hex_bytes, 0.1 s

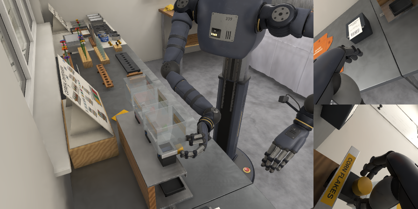R 56 627 638, -93 0 -36, 36 -1 -93, 42, tips 14 17 125, 24 74 125, 6 74 126, -10 42 58, -22 41 52. L 398 654 603, 0 100 0, 85 0 52, 96, tips 15 23 117, 22 -117 118, 4 -118 118, -12 -118 115, -28 -115 95. Base. Camera 819, -3 56 83, 100 5 0

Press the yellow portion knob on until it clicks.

8037FD7C080080080084E8008008008008008008008008008017FD8157FD7FA80E800800800800800800000800800800800800800800800800800800800800800800800800800
